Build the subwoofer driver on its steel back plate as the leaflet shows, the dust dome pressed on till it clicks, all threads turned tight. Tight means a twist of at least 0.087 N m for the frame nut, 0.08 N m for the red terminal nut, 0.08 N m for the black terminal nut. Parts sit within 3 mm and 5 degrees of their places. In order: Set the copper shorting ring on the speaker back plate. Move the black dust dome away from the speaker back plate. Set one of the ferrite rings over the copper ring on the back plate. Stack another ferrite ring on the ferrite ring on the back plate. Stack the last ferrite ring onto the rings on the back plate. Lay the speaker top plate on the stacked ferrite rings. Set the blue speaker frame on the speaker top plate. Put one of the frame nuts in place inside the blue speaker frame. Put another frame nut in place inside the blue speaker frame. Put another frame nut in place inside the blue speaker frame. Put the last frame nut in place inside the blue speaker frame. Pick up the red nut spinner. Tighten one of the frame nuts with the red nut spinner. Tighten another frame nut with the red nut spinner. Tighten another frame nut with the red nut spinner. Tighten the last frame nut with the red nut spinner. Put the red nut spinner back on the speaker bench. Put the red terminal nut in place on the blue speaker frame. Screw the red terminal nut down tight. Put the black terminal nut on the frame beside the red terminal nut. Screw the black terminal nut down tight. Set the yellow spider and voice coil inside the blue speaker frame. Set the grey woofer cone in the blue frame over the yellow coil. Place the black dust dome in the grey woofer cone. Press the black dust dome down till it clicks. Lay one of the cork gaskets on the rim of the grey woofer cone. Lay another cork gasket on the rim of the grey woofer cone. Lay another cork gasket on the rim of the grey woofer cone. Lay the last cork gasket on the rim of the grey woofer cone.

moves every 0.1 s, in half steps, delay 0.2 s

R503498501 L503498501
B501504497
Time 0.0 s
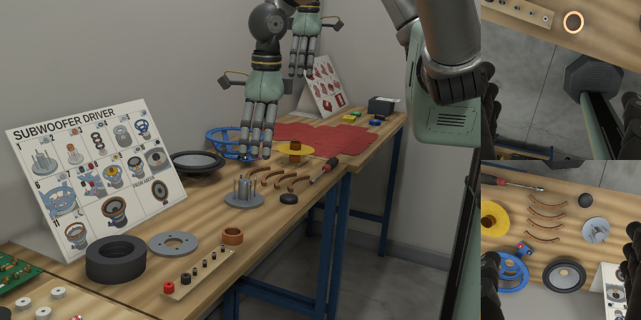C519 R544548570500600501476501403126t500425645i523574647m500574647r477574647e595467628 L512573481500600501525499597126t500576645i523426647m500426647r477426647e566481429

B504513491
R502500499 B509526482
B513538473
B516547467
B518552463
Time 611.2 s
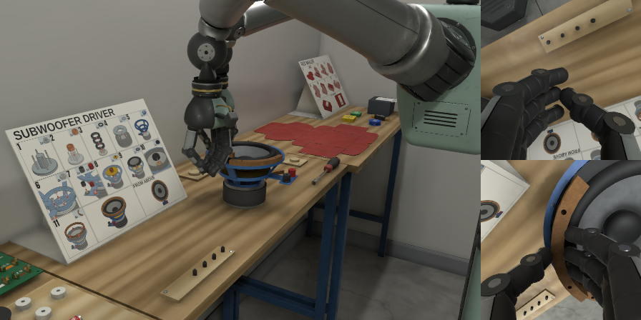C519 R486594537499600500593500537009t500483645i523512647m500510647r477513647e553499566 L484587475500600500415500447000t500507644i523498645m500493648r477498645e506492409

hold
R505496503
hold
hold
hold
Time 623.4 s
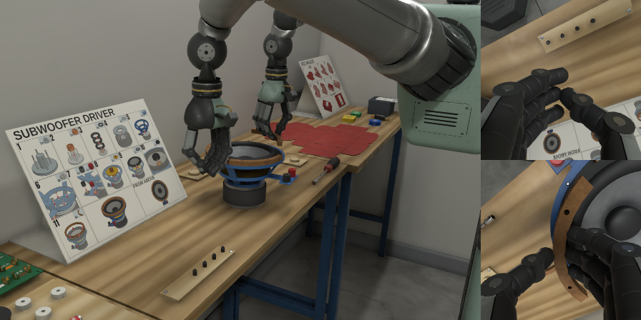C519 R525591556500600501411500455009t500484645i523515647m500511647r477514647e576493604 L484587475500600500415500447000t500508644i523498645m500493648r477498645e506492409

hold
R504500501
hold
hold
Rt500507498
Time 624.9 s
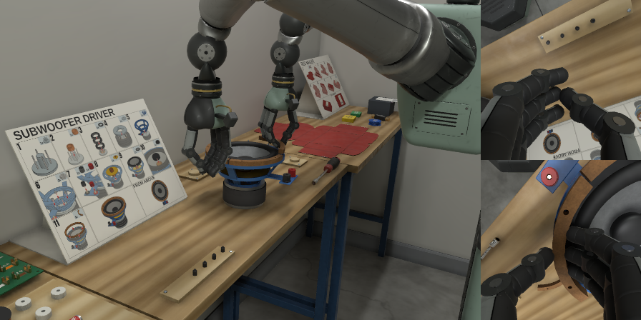C519 R528595555498600499407498462009t500484646i523514646m500511647r477514647e577496606 L484587475501600500415500447000t500508644i523498645m500493648r477498645e506492409

hold
hold
R503498503
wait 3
R503500497504500499500
R503500495
R501500496501500497500
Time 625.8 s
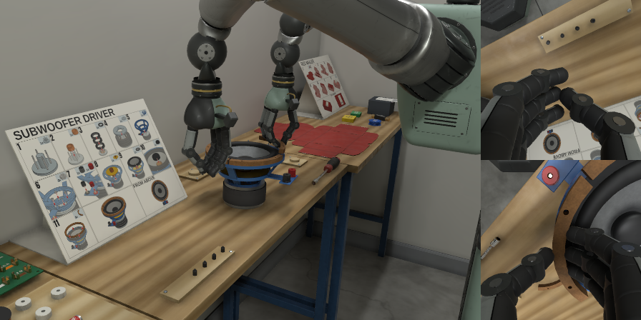C519 R528595556498600500407498462009t500484646i523514646m500511647r477514647e577496606 L484587475501600500415500447000t500508644i523498645m500493648r477498645e506492409

hold
hold
hold
R503502503
R503506503
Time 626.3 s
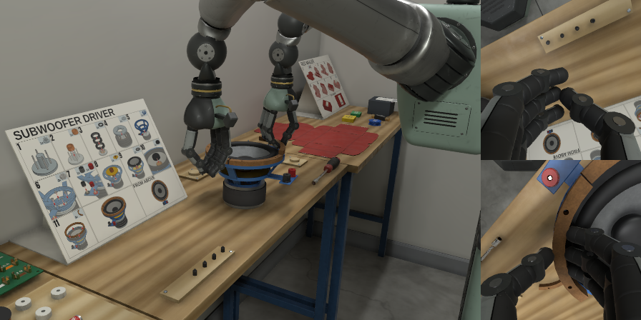C519 R528595555500600501407500462009t500484646i523514646m500511647r477514647e576496605 L484587475501600500415500447000t500508644i523498645m500493648r477498645e506492409

R503508501
R503508501
hold
R504502501
hold
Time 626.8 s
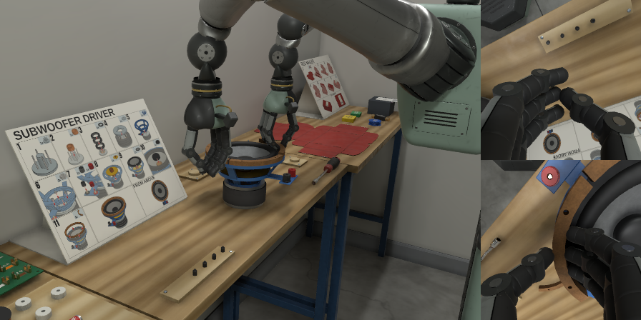C519 R528597555500600501407500462009t500484646i523514646m500511647r477513647e575497605 L484587475501600500415500447000t500508644i523498645m500493648r477498645e506492409

hold
hold
R503500501t500504499i500498499m500498499r500498499
Rt500501500i500500501m500500501r500500501
R503498501t500499500i500501500m500501500r500501500
Ri500501500m500501500
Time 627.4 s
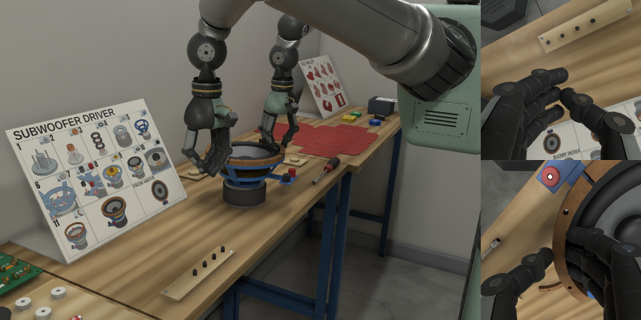C519 R528597555500600501407500462010t500483646i523514646m500511646r477513647e576497605 L484587475501600500415500447000t500508644i523498645m500493648r477498645e506492409

Rt500499499i500501499m500501499r500501499
Rt500499500i500502500m500502500r500502500
Rt500495500i500505500m500505500r500506500
Rt500492499i500509500m500510500r500510500
Rt500494499i500510500m500511500r500511500
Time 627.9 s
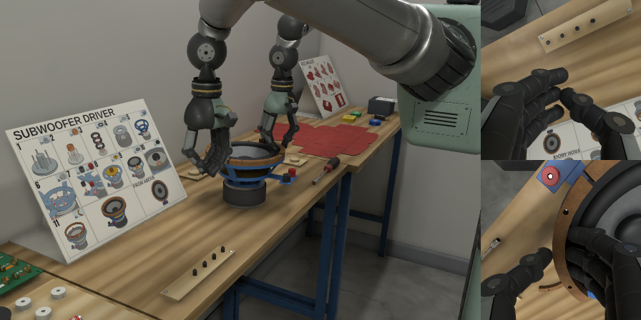C519 R528597555500600501407500462013t500482646i523516646m500513646r477515647e575497605 L484587475501600500415500447000t500508644i523498645m500493648r477498645e506492409

Ri500510500m500511500r500510500
Ri500509501m500509501r500509501
Rm500509501
R499500498i500507502
R499498498m500507502
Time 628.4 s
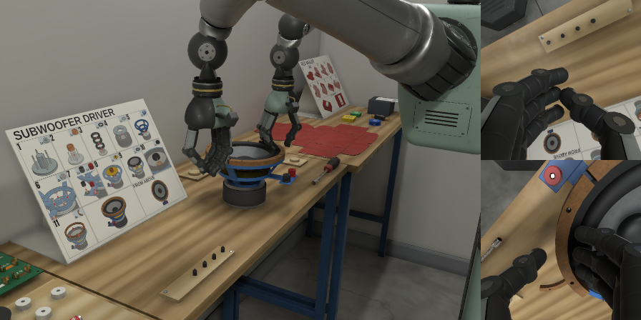C519 R529597556500600501407500462028t500475645i523524645m500521645r477523646e576497605 L484587476500600500415500447000t500508644i523498645m500493648r477498645e506492409

R497494499
R499492498
R499492498r500502501
Ri500500501m500499500r500497500
Ri500495500m500496500r500495500
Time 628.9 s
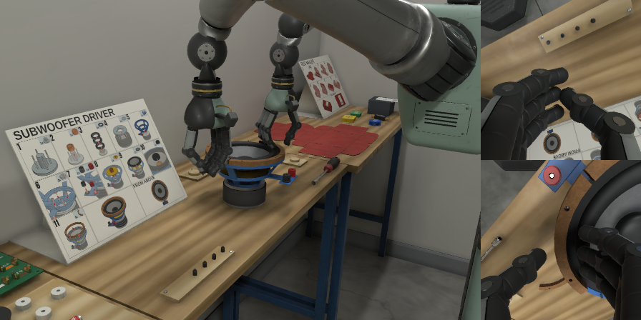C519 R528595555500600501407500462034t500475645i523529647m500527647r477528647e576496605 L484587475501600500415500447000t500508644i523498645m500493648r477498645e506492409

Ri500493499
R504498501
Rm500498499
hold
R501486502501498502500
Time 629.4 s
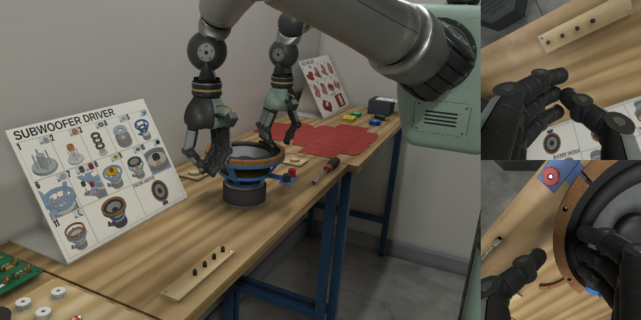C519 R528595555500600501407500462031t500475645i523524647m500524647r477524647e576496605 L484587475500600500415500447000t500508644i523498645m500493648r477498645e506492409

R502468506500494500500
R496466525500480500500e515474501
R484478554500456500500
R475496576499432498500
R472514585499414498500
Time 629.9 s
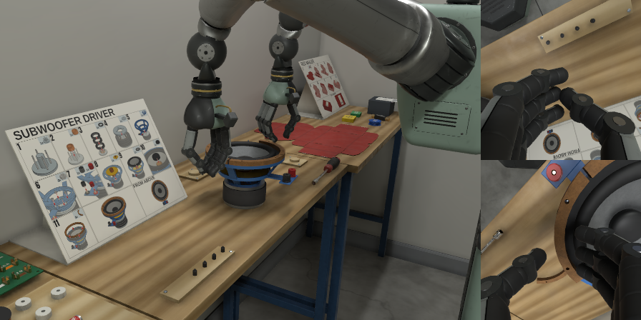C519 R527589559499600501413500451030t500475645i523523646m500523646r477523647e580491606 L484587475501600500415500447000t500508644i523498645m500493648r477498645e506492409

R471524584500404500500e509500508
R474530580500398500500e503500501
R477532571500400500500e495504497
R479536568500398500500e490508495
R480542566498398501500e485510492
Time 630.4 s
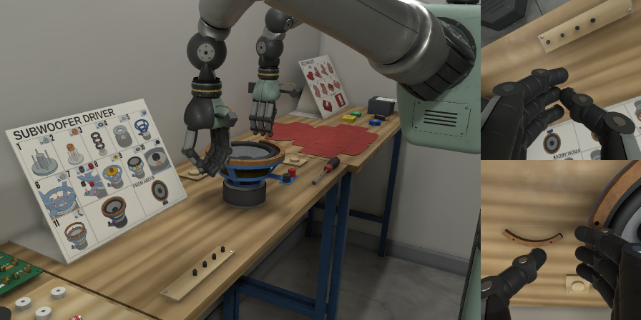C519 R519595581500600501479501402030t500475645i523523646m500523646r477523647e582492608 L484587476501600500415500447000t500508644i523498645m500493648r477498645e506492409

R479552562498400501500
R481564557501404502500e477544501
R485580549501408502500e477576514
R491582537500426500500e482584517
R498572520500454500500e484574510
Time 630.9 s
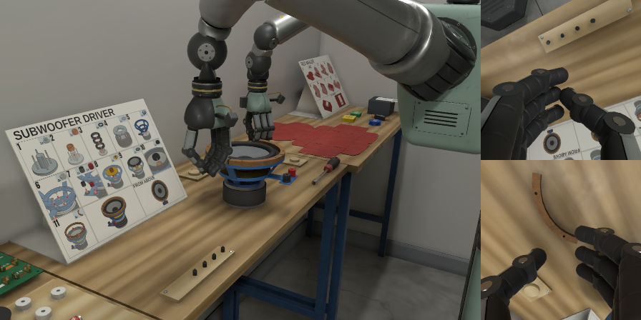C519 R512610598500600500566500425030t500475645i523523646m500523646r477523647e577501608 L484587475500600500415500447000t500508644i523498645m500493648r477498645e506492409

R501546504501482502500e491550505
R504520499e497530505
R504504499e499516503
hold
hold
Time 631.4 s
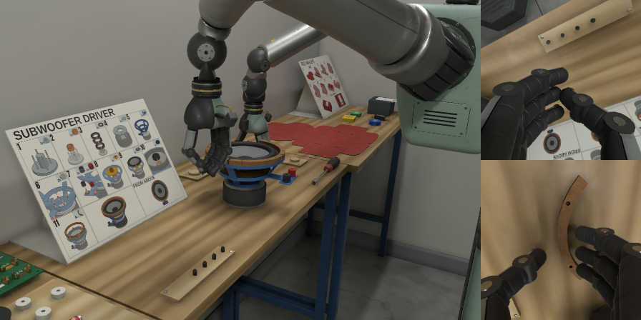C519 R511624602500600500585500447030t500475645i523523646m500523646r477523647e576513611 L484587476500600500415500447000t500508644i523498645m500493648r477498645e506492409

hold
hold
hold
R503498497
hold
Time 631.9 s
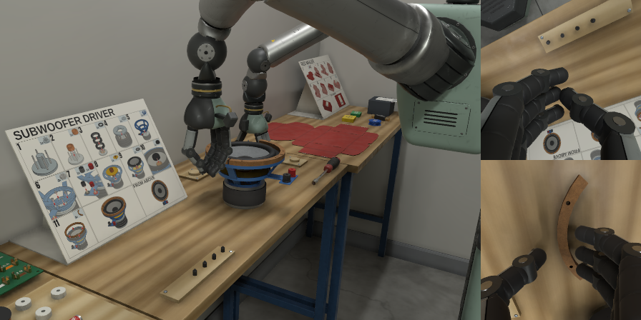C519 R511624602500600500585500447030t500475645i523523646m500523646r477523647e576513611 L484587475501600500415500447000t500508644i523498645m500493648r477498645e506492409

R502498499
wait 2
R504522501500498500500e493526498
R507542502e494546502
R507544502e494542500
R505532503e495534497
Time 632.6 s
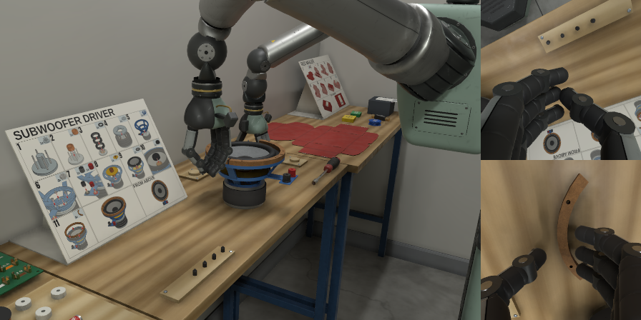C519 R511627602500600500585500448030t500475645i523523646m500523646r477523647e576517611 L484587475500600500415500447000t500508644i523498645m500493648r477498645e506492409

R504516499500500500500e497528499
R504504499e498518501
R502498499e497510499
hold
hold
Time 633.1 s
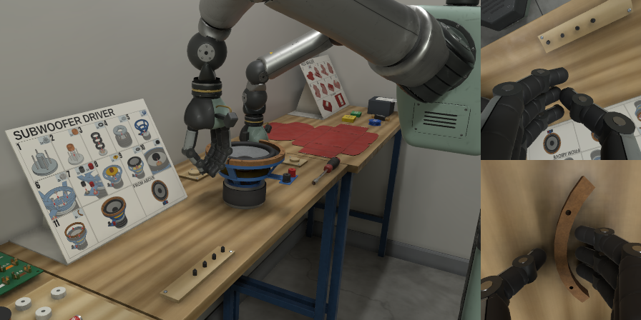C519 R512633602500600500585500448030t500475645i523523646m500523646r477523647e576523612 L484587475500600500415500447000t500508644i523498645m500493648r477498645e506492409

hold
Rt500501500i500499500m500499500r500498500
Rt500505500i500495500m500496500r500495500
Rr500495500
Ri500495500m500496500r500495500
Rt500504500i500495500m500496500r500495500
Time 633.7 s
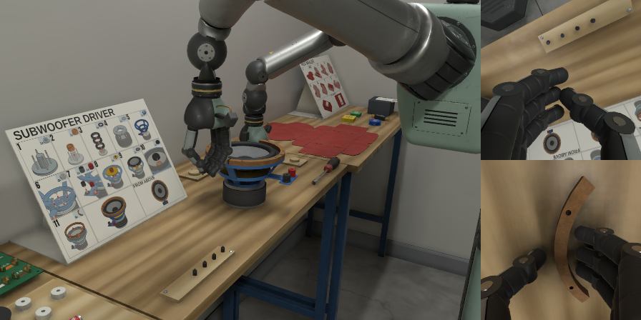C519 R512633602500600500585500448026t500477645i523521646m500521646r477521647e576523612 L484587475501600500415500447000t500508644i523498645m500493648r477498645e506492409

Rt500504500i500495500m500496500r500495500
Rt500504500i500495500m500496500r500495500
Rt500504500i500495500m500496500r500495500
Rt500499500i500495500m500496500r500497500
Rt500499500i500501500m500496501r500500499
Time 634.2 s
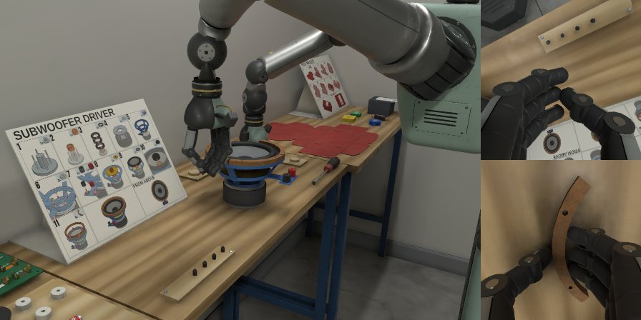C519 R512633602500600500585500448015t500482645i523514647m500515646r477514647e576523612 L484587475500600500415500447000t500508644i523498645m500493648r477498645e506492409

Rm500496500r500500499
Rm500495500
Rm500494500
Rm500498500
Rt500504499i500497499m500499499r500499500
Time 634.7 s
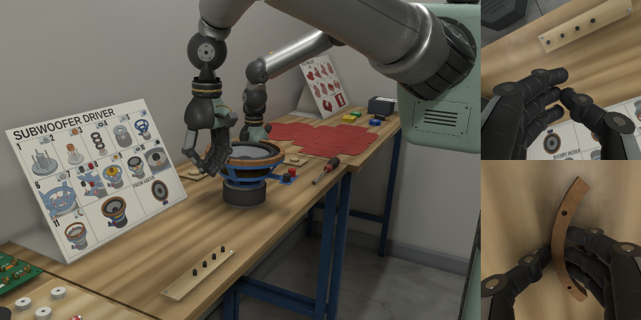C519 R512633602500600500585500448011t500481645i523515647m500510647r477514646e576523612 L484587475501600500415500447000t500508644i523498645m500493648r477498645e506492409

Rt500508497i500496498m500498498r500497499
Ri500496499
Rm500497498r500497499
Rt500506498
Ri500497499
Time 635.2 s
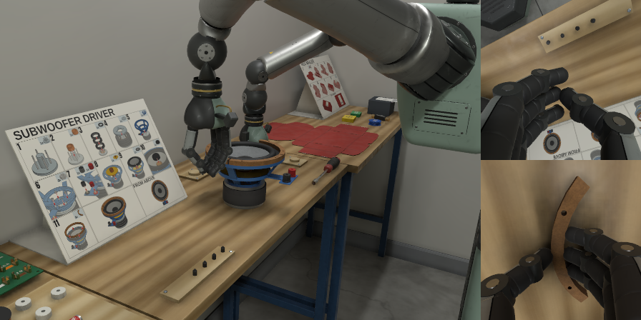C519 R512633602500600500585500448009t500483644i523513646m500510646r477513646e576523612 L484587475501600500415500447000t500508644i523498645m500493648r477498645e506492409

Rm500496499
R502496499
R502476499500502500500
R501450497500504500500
R500424494500510500500
R500406487500518500500
R494396475500528500500
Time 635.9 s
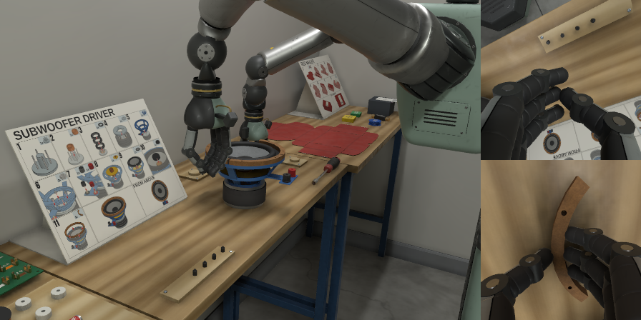C519 R511626602500600500584500446009t500483644i523513646m500510647r477513646e577518613 L484587476501600500415500447000t500508644i523498645m500493648r477498645e506492409

R487398462500534500500
R479406444500536500500e480444467
R474414429500538500500e470430449
R469430415499538498500e461446439
R466446406499536498500e457462434
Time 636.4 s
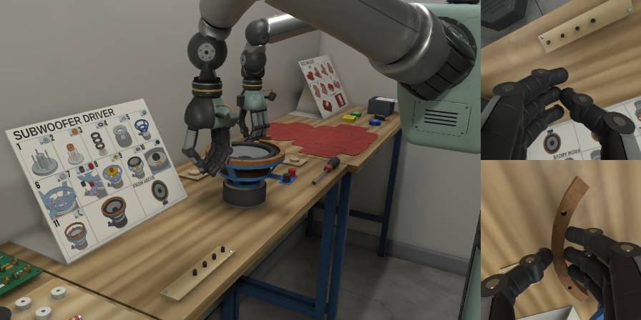C519 R507600591499600500565500424009t500483644i523513646m500510647r477513646e576502608 L484587476500600500415500447000t500508644i523498645m500493648r477498645e506492409

R466470406498530501500e455478435
R469490415498524501500e457496441
R480510441500516500500
R492522471500508500500
R499516490
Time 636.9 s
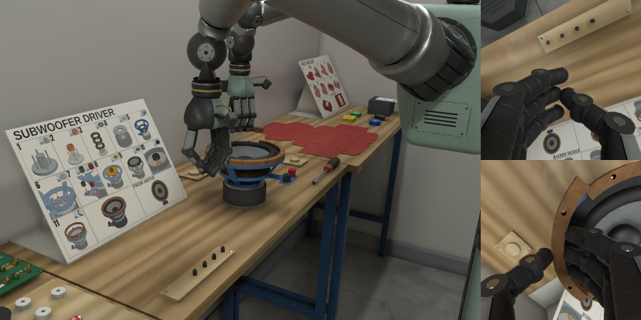C519 R498590567500600499541499409009t500483644i523513646m500510647r477513646e565497593 L484587475501600500415500447000t500508644i523498645m500493648r477498645e506492409

R502506499
hold
hold
hold
R501498510498502501500
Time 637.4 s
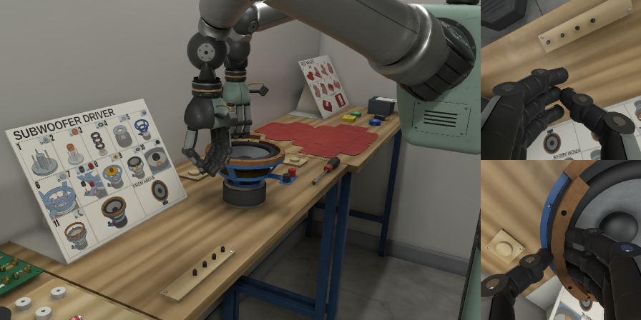C519 R497594565500600499539499408009t500483644i523513646m500510647r477513646e564499592 L484587476500600500415500447000t500508644i523498645m500493648r477498645e506492409

R499500522496504499500
R499504522495504497500
R501506515496502499500
R501504508498502501500
hold
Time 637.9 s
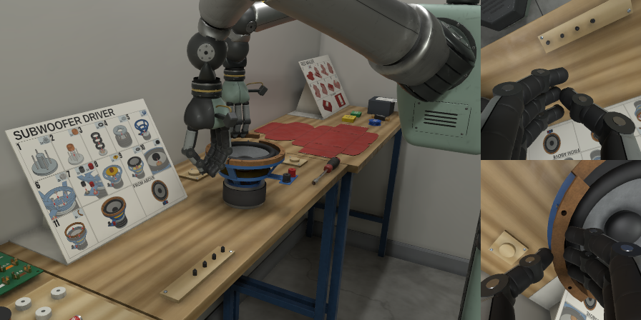C519 R496594568501600497537496407009t500483644i523513646m500510647r477513646e565500593 L484587475500600500415500447000t500508644i523498645m500493648r477498645e506492409

hold
R504498501
hold
hold
hold
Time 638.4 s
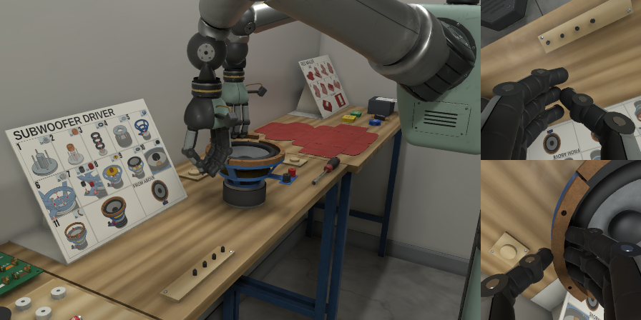C519 R496595569501600496536496407009t500483644i523513646m500510647r477513646e565501594 L484587475501600500415500447000t500508644i523498645m500493648r477498645e506492409

hold
R503504501
R503510501t500505499r500496499
R504512501
R504510501
hold
R503502501
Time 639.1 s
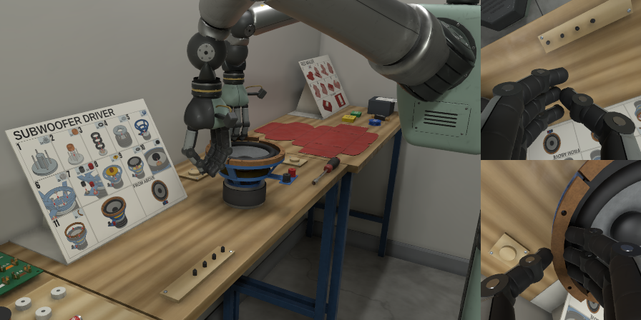C519 R496597569501600496536496407009t500482645i523513646m500510647r477513646e564502594 L484587475501600500415500447000t500508644i523498645m500493648r477498645e506492409

hold
hold
hold
hold
R504500501
hold
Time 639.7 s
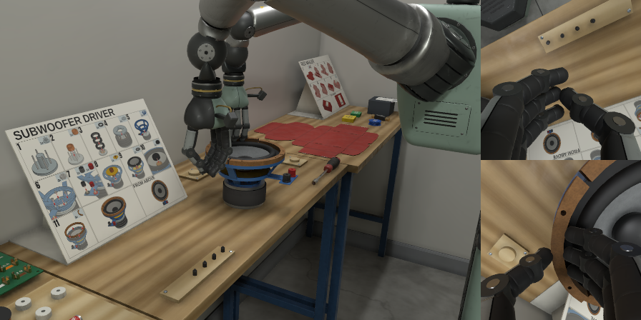C519 R496598569501600496536496407009t500482645i523513646m500509646r477513646e564502594 L484587475501600500415500447000t500508644i523498645m500493648r477498645e506492409

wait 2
Rt500504499m500497499r500498500
Rt500501500i500499500m500499500r500499500
Rt500499500i500501500m500501500r500501500
hold
Rt500499500i500502500m500501500r500502500
R504498501m500502500r500502500
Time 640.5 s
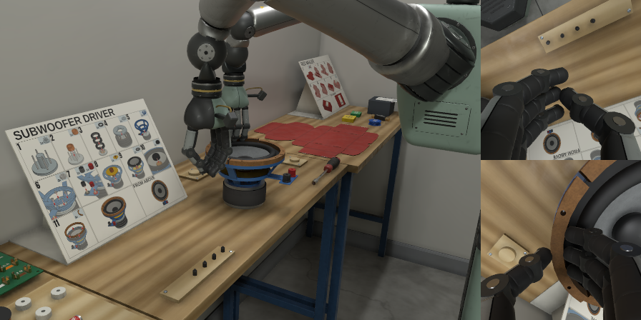C519 R496598569501600496536496407011t500481646i523513646m500510647r477513646e564502594 L484587475501600500415500447000t500508644i523498645m500493648r477498645e506492409

Rt500497499i500504500m500504500r500504500
Rt500493499i500509500m500511500r500510500
Ri500510501m500516500r500512501
Rt500496500i500511501m500517500r500512501
Rt500499500i500509501m500515501r500511501
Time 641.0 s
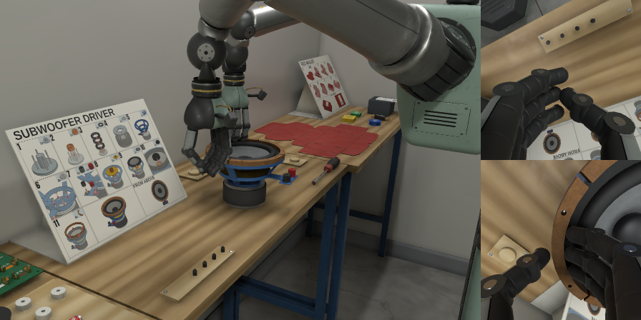C519 R496597569501600496536496407019t500477645i523517646m500514646r477517645e564502594 L484587475501600500415500447000t500508644i523498645m500493648r477498645e506492409

Ri500508501m500513501
Rt500501500i500507501m500511502r500508501
R504500494
R504496494m500509503r500506502
R504494494
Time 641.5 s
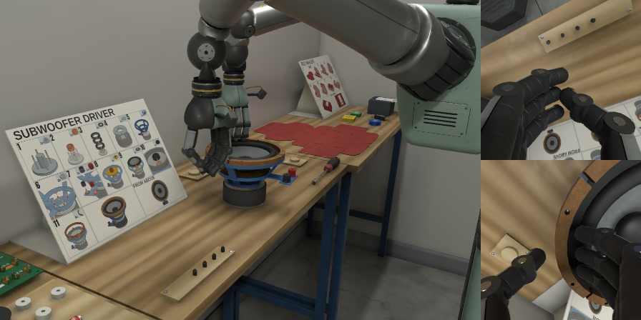C519 R496597570501600496536496407031t500475645i523524646m500524645r477524645e564502594 L484587476500600500415500447000t500508644i523498645m500493648r477498645e506492409

R505494496i500503501m500506503r500504502
R504494499i500500501m500498501r500501501
R503494501500500500500i500496500m500493499r500498500
Rm500492498r500495499
Ri500496499m500494499r500495499
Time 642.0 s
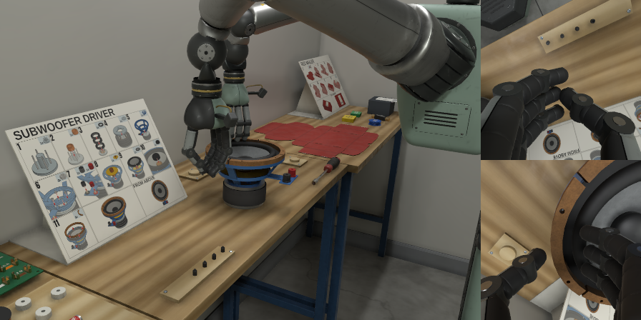C519 R496595569501600496536496407038t500475645i523528647m500530648r477529648e564501594 L484587475501600500415500447000t500508644i523498645m500493648r477498645e506492409

hold
Rr500498500
R503494501t500497500i500502500m500502500r500501500 Li500499501m500503499
R503476501t500494500i500506500m500506500r500505500 Lt500508501i500491502m500495500r500491502
R507456502t500491500i500509500m500509500r500509500 Lt500522502i500479502m500485500r500479502
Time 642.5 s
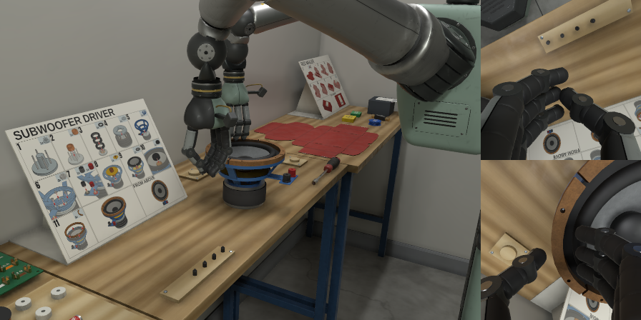C519 R496595569501600496536496407031t500475645i523524646m500524647r477524647e565501594 L484587475501600500415500447000t500508644i523498646m500493648r477498645e506492409

R521446512t500489500i500511500m500511500r500511500e519464506 Lt500530501i500467500m500472500r500467501
R540446525t500489500i500510500m500510500r500510500e535450518 Lt500527500m500477500
R565458543e556454542 Lt500517499i500482499m500482499r500482499
R587472559502500499500 Lm500490498r500491499
R596482567503500501500t500498500 Lm500494499
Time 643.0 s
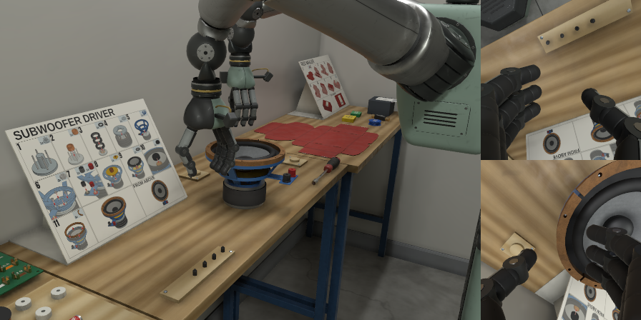C519 R504583574501600496536496407056t500462645i523537646m500537647r477536647e573490599 L484587475501600500415501447051t500536645i523466647m500468648r477466647e506492409

R596490567 Lr500498500
R596496565502500499500 Li500499500m500499500
R595498563e584498550
R592500560502500499500e586500543
R587502557
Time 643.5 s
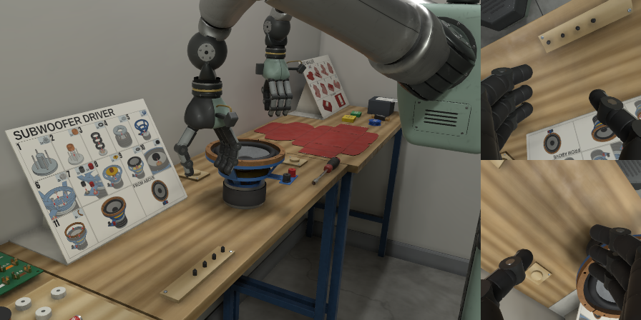C519 R530580592500600498536498407059t500461645i523538646m500538647r477538647e598488617 L484587476501600500415500447060t500540645i523463646m500462647r477462647e506492409

R570502546502500499500
R549502532
R524502515
R508500504
hold
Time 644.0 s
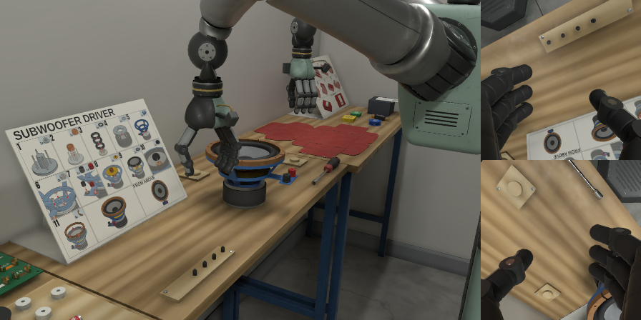C519 R546581604499600499536500407059t500461645i523538646m500538647r477538647e615490624 L484587476500600500415500447060t500540645i523462646m500462647r477462647e506492409

R501498497
hold
hold
hold
R501498497
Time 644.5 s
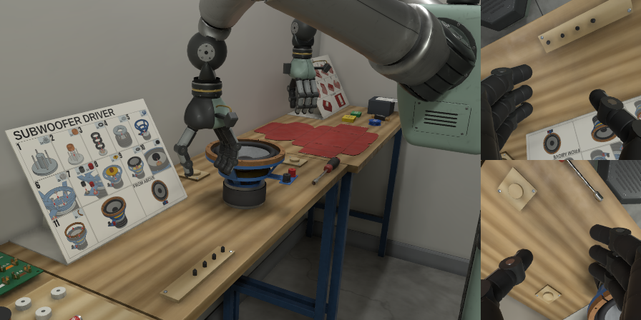C519 R546581604500600500536500407059t500461645i523538646m500538647r477538647e615490624 L484587476500600500415500447060t500540645i523462646m500462647r477462647e506492409

hold
hold
hold
hold
hold
hold
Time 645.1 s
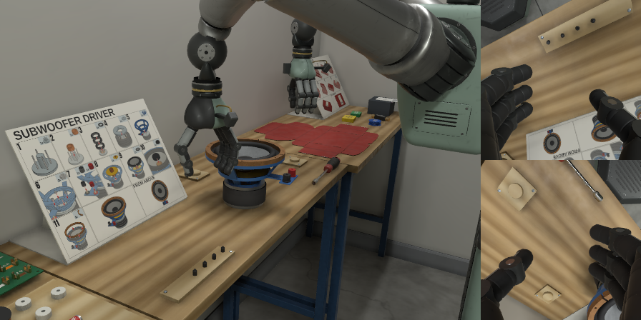C519 R546581603500600500536500407059t500461645i523538646m500538647r477538647e615490624 L484587476500600500415500447060t500540645i523462646m500462647r477462647e506492409

hold
hold
hold
hold
hold
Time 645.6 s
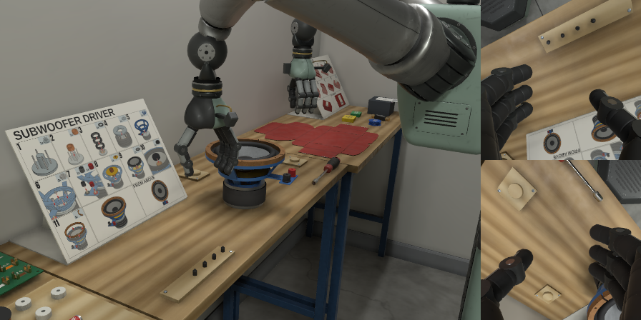C519 R546581603500600500536500407059t500461645i523538646m500538647r477538647e615490624 L484587476500600500415500447060t500540645i523462646m500462647r477462647e506492409

done
